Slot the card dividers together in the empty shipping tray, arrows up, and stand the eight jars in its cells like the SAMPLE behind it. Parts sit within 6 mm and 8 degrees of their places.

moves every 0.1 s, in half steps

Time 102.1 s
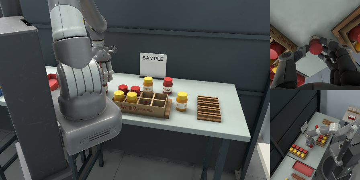C528 R454626517502600496550496414040t500471676i530522677m500534679r470523677e439488449

R512432495
R524414487t500512496i500498499m500484496r500498499
R542414478
R560424469
R576444460498500499500
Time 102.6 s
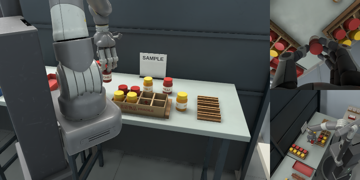C528 R463605513501600497550497414039t500471675i530520676m500534679r470521676e448481434

R585462455496500498500
R590478453
R590488453496500498500
R591496452
R593498452497500496500
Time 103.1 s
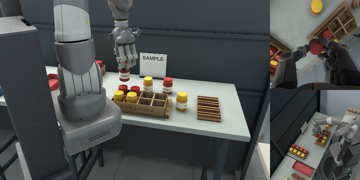C528 R488599499502600495550495414039t500472675i530519676m500534679r470521676e456478425

R593500452497500496500
R588500452t500512497i500499500m500483496r500499500
R579502459496500498500
R563510467
R541528480
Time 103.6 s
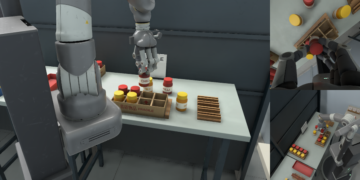C528 R510601487503600493550493414039t500472676i530519676m500534679r470520676e460478424

R521544488
R510540494e492510534
R504526497
R500514500
R500508500
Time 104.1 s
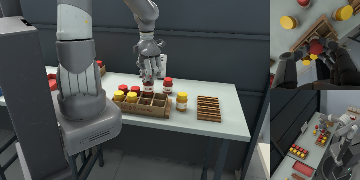C528 R513609486504600493550492414039t500472676i530519676m500534679r470520676e459480432

hold
hold
Rt500511497m500482495
hold
hold
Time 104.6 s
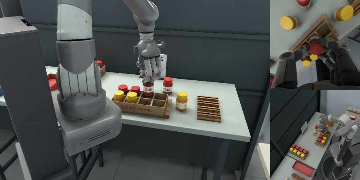C528 R513610486504600493550492414039t500472676i530519676m500534679r470520676e459480432

R498504499
R498510499
R498514499
R498514499
R500520500
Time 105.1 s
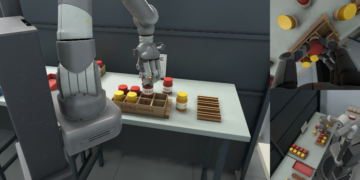C528 R513613486504600493550492414039t500472676i530519676m500534679r470520676e459481435

R500526500
R500532500
R500534500
R500532500501500498500
R500528500
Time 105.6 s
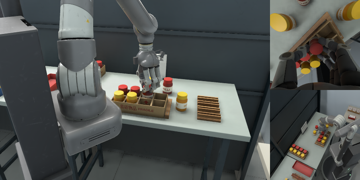C528 R513623486504600493550492414039t500472676i530519676m500534679r470520676e459483442

R500520500
R501514498
R501508498i500499500m500481495r500499500
hold
R498500499
hold
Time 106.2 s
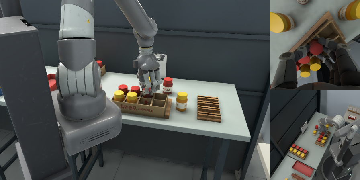C528 R513626486504600493550492414039t500472676i530518676m500534679r470519676e460485445

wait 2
Rt500506499m500490498
Rt500499500m500499500
Rt500498500i500502500m500501500r500502500
R500496500t500497500i500503500m500503500r500503500
R500484500t500496500i500505500m500503500r500505500
R501468503t500492500i500512501m500507499r500512501
R502460514t500486500i500520502m500513499r500520502
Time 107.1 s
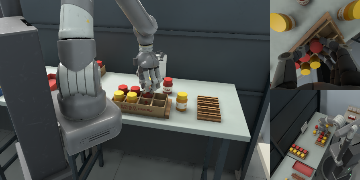C528 R513622486504600493550492414049t500467676i530524676m500539679r470525676e459483442

R502460528i500519502m500509499
R505470558m500502499r500512501
R506482583503500504500m500497499
R506494595504500504500i500503500m500496500r500503500
R508502591505500503500
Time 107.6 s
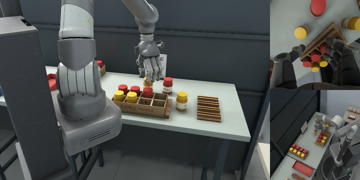C528 R514615503503600495550494414066t500455676i530542678m500545678r470542678e459486449

R507508575
R505512556
R503514535
R502512519
R501508507
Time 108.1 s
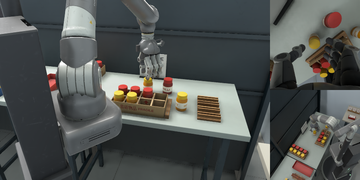C528 R515618517502600496550495414065t500455676i530543678m500543678r470543678e460493459

R502506501
R501504498502500501500
hold
hold
R500510500t500504500i500496500m500496500r500496500
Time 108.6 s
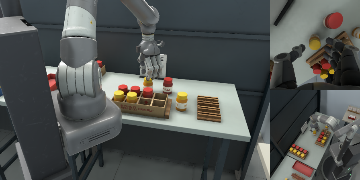C528 R516619517502600497550496414065t500455676i530543678m500543678r470543678e460493459

R500524500t500512500i500488500m500488500r500488500
R500530500t500512500m500488500
R498528499t500512500i500488500m500488500r500488500
R499522497t500513500i500488500m500488500r500488500
R500516500t500501499i500501500m500500499r500501500
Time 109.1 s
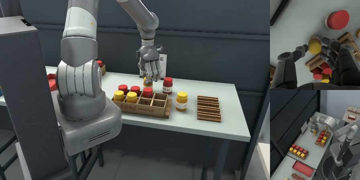C528 R515626518502600497550496414041t500467676i530529678m500531679r470528678e461496463

R500510500t500505497i500501499m500498498r500501499
R501508498t500510496i500500499m500494497r500500499
Rt500512496i500497498m500492498
Rt500513497i500495499m500490498r500495499
Ri500496499m500488498r500496499
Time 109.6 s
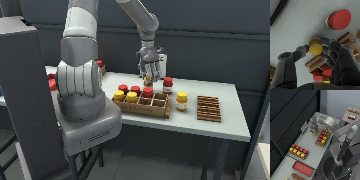C528 R515627518502600497550496414040t500470675i530527676m500533678r470527677e461496464

R500496500m500487498r500496499
R501480498i500497500m500486498
R502458496m500484497r500498500
R499426488i500498500m500483496r500498500
R496406476
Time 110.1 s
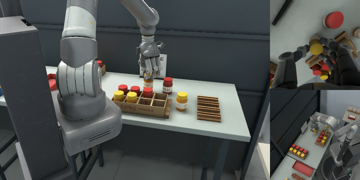C528 R516620517502600497550496414039t500472675i530523676m500535679r470523676e460492458

R494406454
R491420433498500499500
R490446412496500498500
R488468398
R486486393496500500500
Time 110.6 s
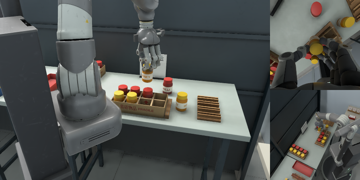C528 R513600500503600497550495414039t500472675i530522676m500534679r470522676e459480432

R486496393494500499500
R486502402
R490508417496500498500
R494526441t500511498i500499500m500482496r500499500
R495544466
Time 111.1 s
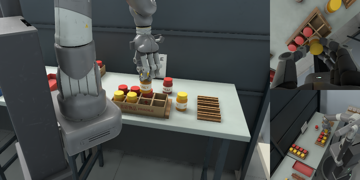C528 R510602472504600495550493414039t500472675i530522676m500534679r470522676e463476409

R496542485
R498530495
R501516498t500512496i500498500m500481495r500499500
R500508500
hold
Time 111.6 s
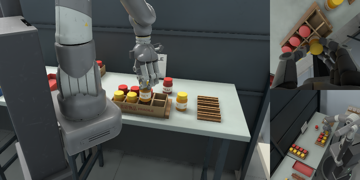C528 R509609471504600494550492414039t500472676i530521676m500534679r470521676e463476414

hold
hold
R498506499
R498514499
R499516497
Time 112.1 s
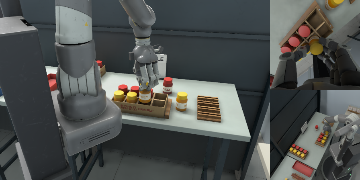C528 R509611470504600494550492414039t500472676i530520676m500534679r470520676e462476416

R501514498
R500518500
R500526500
R500532500e490506542
R500534500
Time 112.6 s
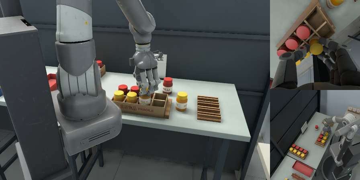C528 R509618470504600493550492414039t500472676i530520676m500534679r470520676e461478424

R500532500
R501528498
R500520500
R500514500
R498508499
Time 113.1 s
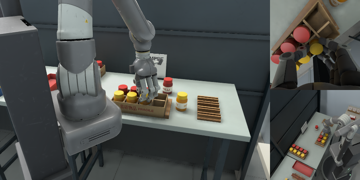C528 R509625470504600493550492414039t500472676i530520676m500534679r470520676e460480433

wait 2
R500502500
Rt500511497m500480495r500499500
hold
Rt500508498m500484496
Rt500503499m500495499r500501500
R500500500t500499500i500501500m500501500
Rt500498500i500502500m500502500r500503500
R501498498t500497500i500504500m500503500r500504500
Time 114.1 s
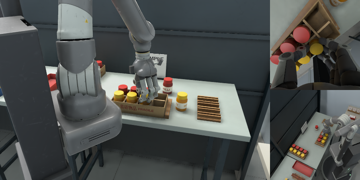C528 R509626470504600494550492414043t500470676i530521676m500537679r470521676e460480433

R501484498t500496500i500505500m500504500r500505500
R502466501t500487500i500516501m500510499r500516501
R508456511t500485500i500519502r500519502
R518456527t500488500i500516502m500505499
R535470551i500510501m500499499r500509501
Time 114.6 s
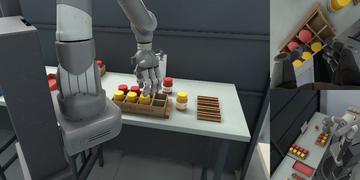C528 R512616474504600494550493414066t500456676i530540678m500546678r470540678e461478426

R550486570501500503500
R557496578m500498500r500502500
R559498579502500501500
R557500579
R558502580504500502500
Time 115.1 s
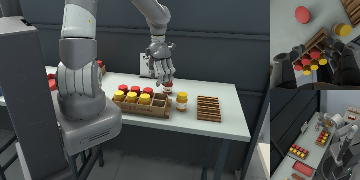C528 R528615496503600494550494414065t500455676i530543678m500544678r470543678e464486448

R558504580
R558506576504500500500
R547508563
R536510549
R522510531
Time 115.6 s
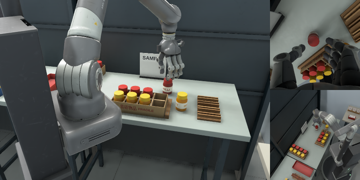C528 R540617513502600496550495414065t500455676i530543678m500543678r470543678e472497464

R513510515
R506508505
R504504502
R500502500
hold
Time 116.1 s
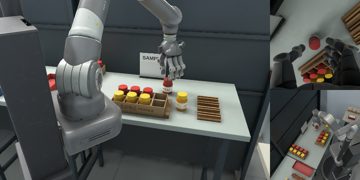C528 R542619515502600496550496414065t500455676i530543678m500543678r470543678e473499466

R500500500
hold
R500502500t500504500i500496500m500496500r500496500
R500510500t500512500i500488500m500488500r500488500
R502522501i500488500m500488500r500488500
R502530501t500512500i500488500m500488500r500488500
